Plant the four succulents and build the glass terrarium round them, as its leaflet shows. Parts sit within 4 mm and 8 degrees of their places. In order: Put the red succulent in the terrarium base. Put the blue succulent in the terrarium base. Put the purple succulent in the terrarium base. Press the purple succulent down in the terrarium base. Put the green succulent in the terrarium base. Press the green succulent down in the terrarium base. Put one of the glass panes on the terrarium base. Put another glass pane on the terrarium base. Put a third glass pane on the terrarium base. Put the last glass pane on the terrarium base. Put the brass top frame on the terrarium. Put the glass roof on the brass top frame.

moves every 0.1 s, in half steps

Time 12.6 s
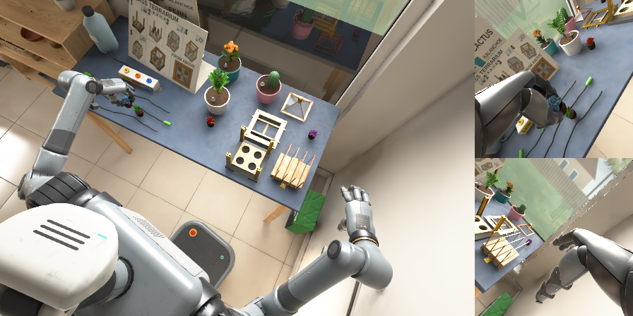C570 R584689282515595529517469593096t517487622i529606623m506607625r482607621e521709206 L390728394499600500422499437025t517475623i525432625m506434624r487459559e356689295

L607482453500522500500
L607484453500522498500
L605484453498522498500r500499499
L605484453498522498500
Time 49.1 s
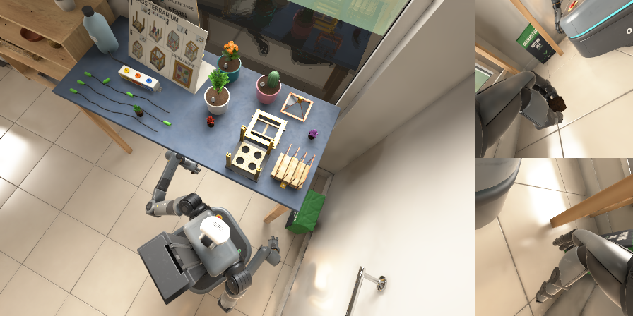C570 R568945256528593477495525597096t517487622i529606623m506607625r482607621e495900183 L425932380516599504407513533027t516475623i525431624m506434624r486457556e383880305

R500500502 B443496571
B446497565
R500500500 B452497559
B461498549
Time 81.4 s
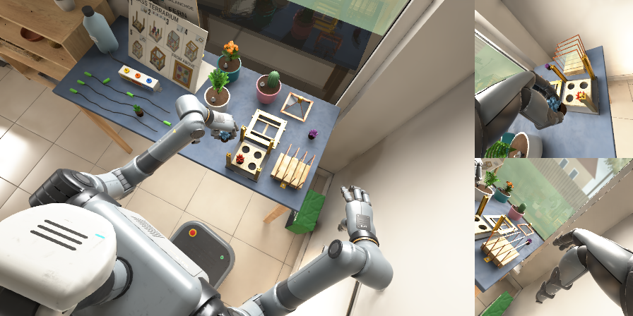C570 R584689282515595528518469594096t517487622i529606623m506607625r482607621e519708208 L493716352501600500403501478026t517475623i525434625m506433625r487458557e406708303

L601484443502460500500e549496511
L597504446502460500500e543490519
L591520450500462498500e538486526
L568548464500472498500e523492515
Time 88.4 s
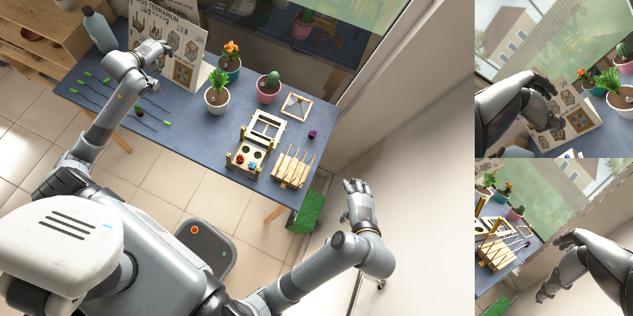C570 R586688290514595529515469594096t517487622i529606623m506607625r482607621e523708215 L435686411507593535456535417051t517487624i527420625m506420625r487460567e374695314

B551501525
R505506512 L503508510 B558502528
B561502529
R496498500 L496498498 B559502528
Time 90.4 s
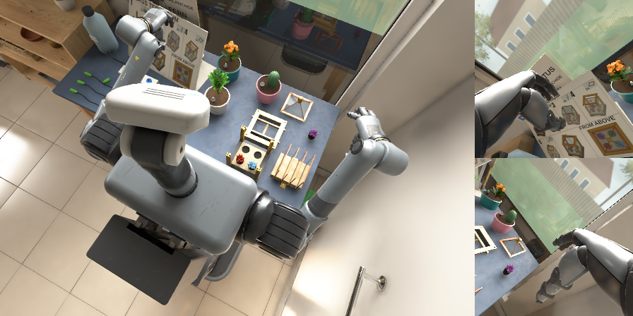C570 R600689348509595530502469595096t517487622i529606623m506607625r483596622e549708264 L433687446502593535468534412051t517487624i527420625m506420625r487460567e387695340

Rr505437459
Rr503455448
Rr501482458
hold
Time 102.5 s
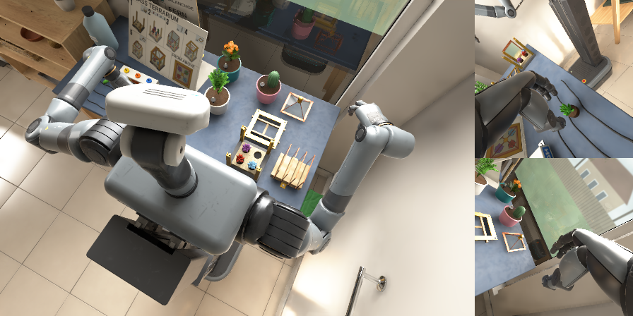C570 R604687354521594527484476596050t517513623i527580624m506580624r487540566e562703263 L390740401499599510422493562051t517487624i527420625m506420625r487460567e364673331

R513490489502514500500
hold
hold
hold
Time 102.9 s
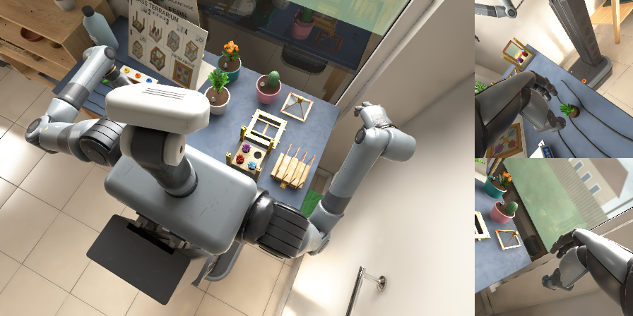C570 R606685353522594526490475596050t517513623i527580624m506580624r487540566e561703263 L390740401499599510422493562051t517487624i527420625m506420625r487460567e364673331

L498512498
L496526498
L496542498
L496552498
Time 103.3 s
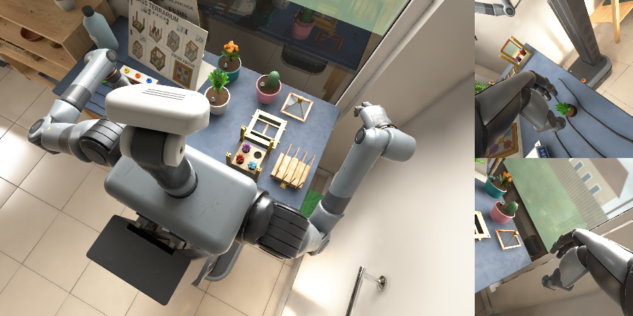C570 R606685353522594526490475596050t517513623i527580624m506580624r487540566e561703263 L390746401499600510421493562051t517487624i527420625m506420625r487460567e365675331

L500556500
L502554500
L502544500
L500530500
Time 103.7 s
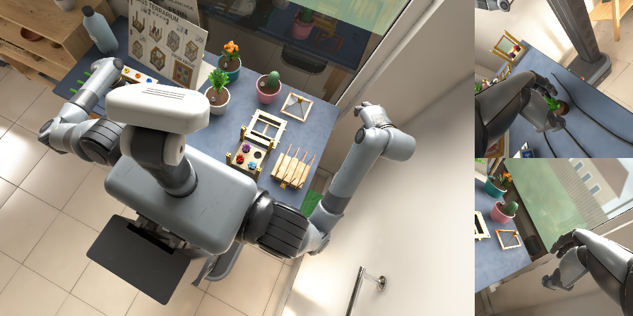C570 R606685353522594526490476596050t517513623i527580624m506580624r487540566e561703263 L390756401500600510421494562051t517487624i527420625m506420625r487460567e368679333

L500514500
L500504498
hold
hold
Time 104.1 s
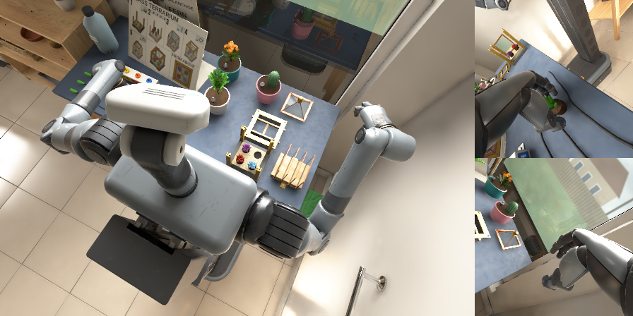C570 R606685353522594526490476596050t517513623i527580624m506580624r487540566e561703263 L390759401500599510421493562051t517487624i527420625m506420625r487460567e369680333

L500502500t500497500i500503500m500503500
Lt500495500i500505500m500506500
L500502500t500495500
Lt500495500i499506500m500506500
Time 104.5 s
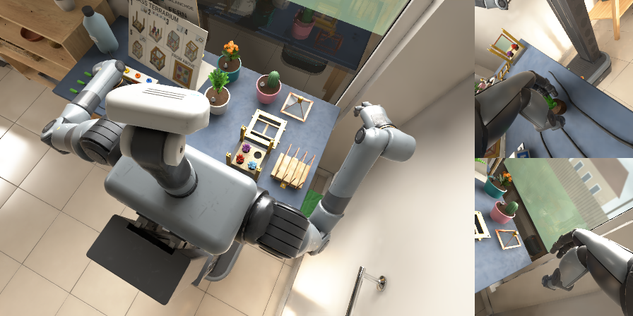C570 R606686353522594526490476596050t517513623i527580624m506580624r487540566e561703263 L390759401500599510421493562043t517483624i526424625m506425625r487460567e369680333

Lt500496500i499507500m500506500
Lt500496500m500506500
Lt500496500i499507500m500506500
Lt500496500i499507500m500506500
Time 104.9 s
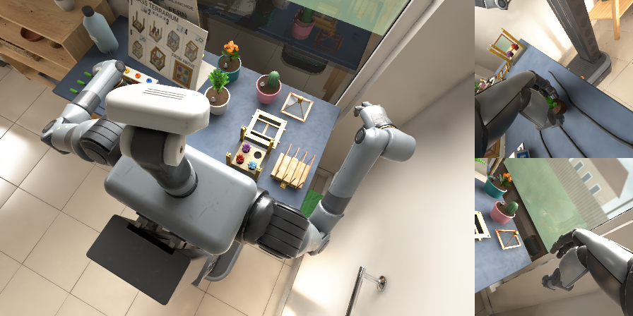C570 R606685353522594526490476596050t517513623i527580624m506580624r487540566e561703263 L390759401500599510421493562031t517479624i526431625m506432625r487460567e369680333

Lt500496500i499507500m500506500
Lt500501500i500502499m500506499
L500496500t501495499i500504499m500502499
L504474500t501488498i500506498m500503498r500500498
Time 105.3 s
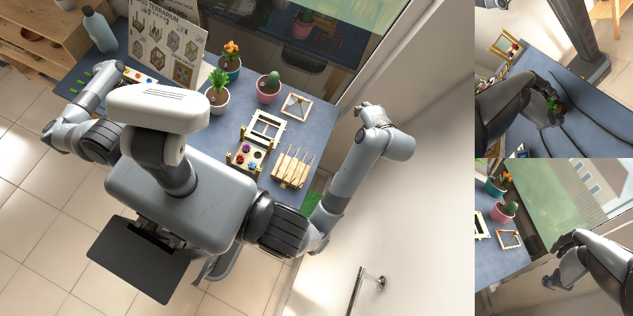C570 R606686353522594526490476596050t517513623i527580624m506580624r487540566e561703263 L390759401500599510421493562028t517480624i525434625m506436625r487460567e369680333

L514450495t502481496i499508498m500505497r500500497
R500500498 L539430485500504500500i499509497m500506497
L562422474498508500500t502482496i499510497m500508497r500500497
L584430466498510500500r500500497
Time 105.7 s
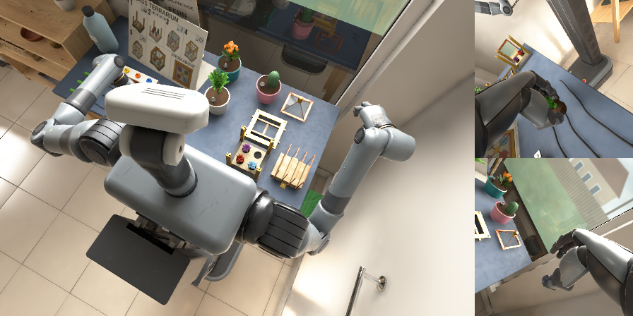C570 R606685353522594526490476596050t517513623i527580624m506580624r487540566e561703263 L397745398499599510423493564026t517477624i525435625m506436624r487460564e365676329

L598446462500510498500
L606460461500510498500r500500497
L610470459498512498500
L610474459498512498500
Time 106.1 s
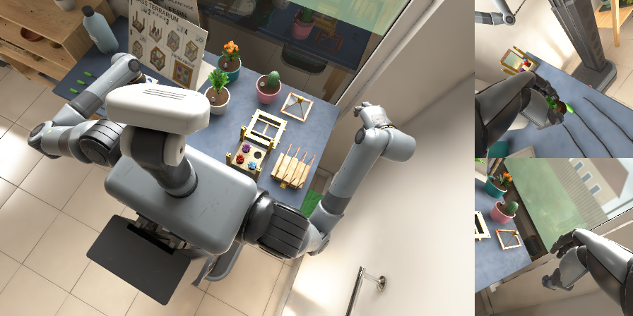C570 R606686353522594526490476596050t517513623i527580624m506580624r487540566e561703262 L420736389500599510429493570026t517477624i525435625m506436624r487460560e365676328

L610474459500512498500r500499497
L610472459500512498500
L609472457500512500500
L610472459500512500500
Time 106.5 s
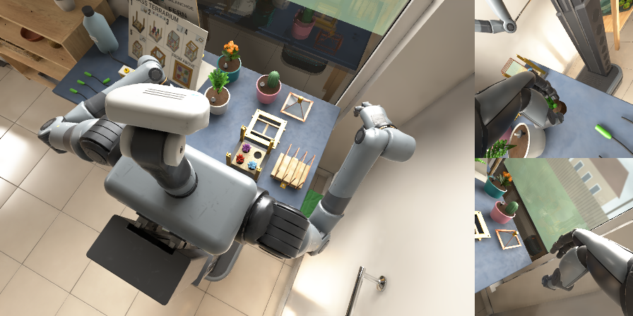C570 R606686353522594526490476596050t517513623i527580624m506580624r487540566e561703262 L443730380501599510435493576026t517477624i525435625m506436624r487459557e369679335

L610472459498512498500m500507498r500498499
L610472459498512498500
L610474459500512498500
L610472459500512498500
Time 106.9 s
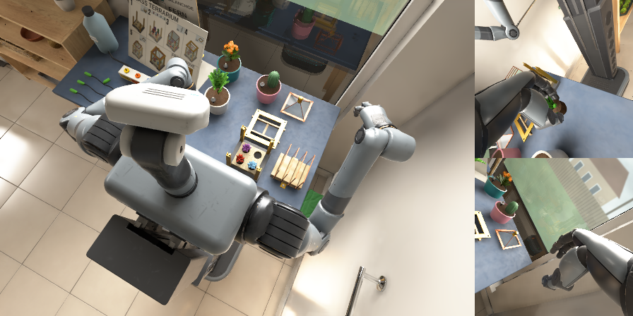C570 R606686353522594526490476596050t517513623i527580624m506580624r487540566e561703262 L467724371502600509442494581026t517477624i525435625m506436625r486457556e379685347

L609472457500512498500
L609472457500512498500
L610474459500512498500
L610476459500512498500
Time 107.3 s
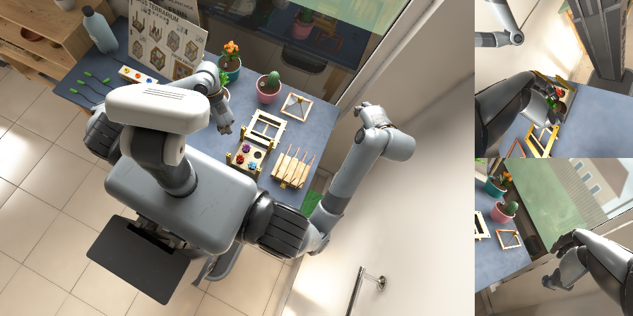C570 R606686353522594526490476596050t517513623i527580624m506580624r487540566e561703262 L491718362503600509450494586026t517477624i525435625m506436625r486457556e398690359

L611482457500512498500e611518535
L611492457500512498500e612514525
L610504459500512498500e609508517
L598520464502510498500
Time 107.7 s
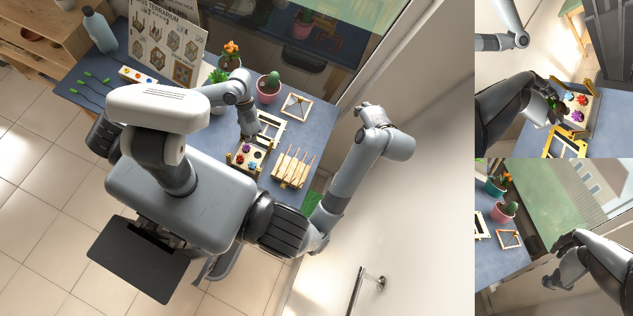C570 R606686353522594526490476596050t517513623i527580624m506580624r487540566e561703262 L514716353504600509458494591026t516477624i525435625m506436625r486457556e422692365

L578536471502508498500
L549544481500506498500
L524544492
L506528498
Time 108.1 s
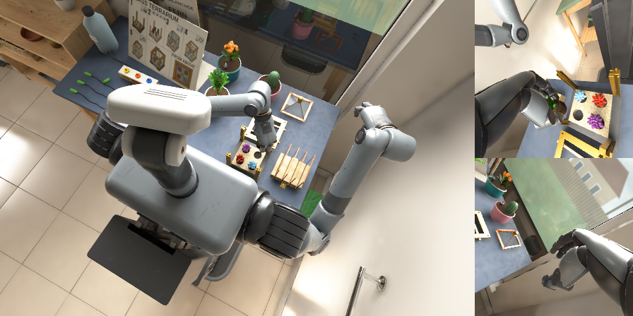C570 R606686353522594526490476596050t517513623i527580624m506580624r487540566e561703263 L527724348505600509463494593026t516477624i525435625m506436625r486457556e433693365

L498510500
hold
hold
hold
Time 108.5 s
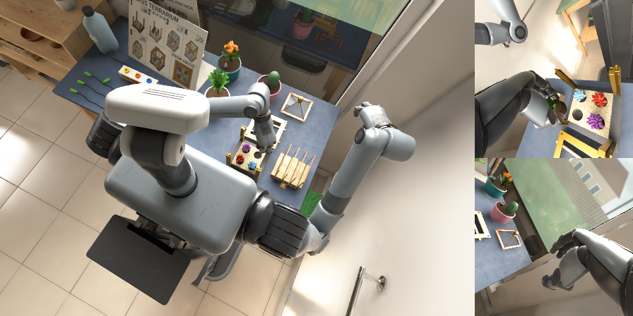C570 R606686353522594526490476596050t517513623i527580624m506580624r487540566e561703263 L527726348505599508462494592026t516477624i525435625m506436625r486457556e432694364

hold
L500524502
L500548502
L500568502
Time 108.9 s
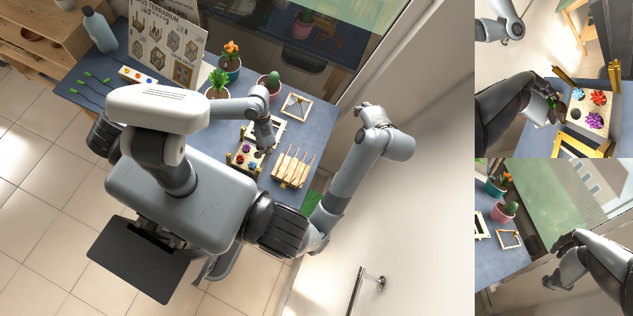C570 R606686353522594526490476596050t517513623i527580624m506580624r487540566e561703263 L527731348505600508462494592026t516477624i525435625m506436625r486457556e432695363

L500580502
L500584500
L500578500
L500558500
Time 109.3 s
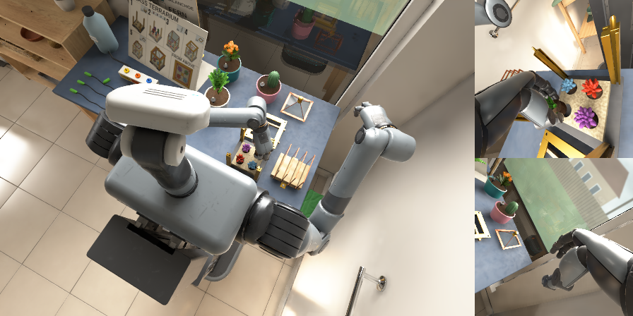C570 R606686353522594526490476596050t517513623i527580624m506580624r487540566e561703263 L527748348505600508462494592026t516477624i525435625m506436625r486457556e432697360

L500538500
L500520500
hold
hold
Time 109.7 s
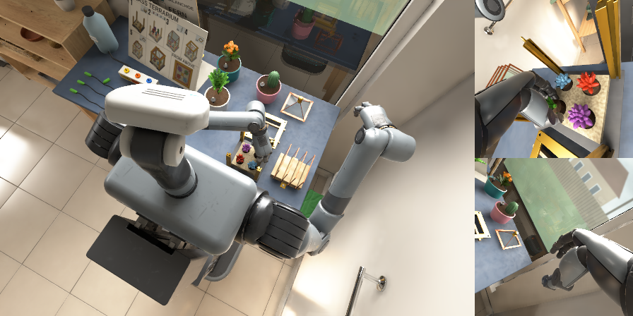C570 R606686353522594526490475596050t517513623i527580624m506580624r487540566e561703263 L527753348506600508462495592025t516477624i525435625m506436625r486457556e432698359

hold
L498502500t502487497i499507499m500505498
Lt501495499i500502499m500502499
Lt500501500i500499500m500499500
Lt500501500i500498500
Lt500501500i500498500m500498500
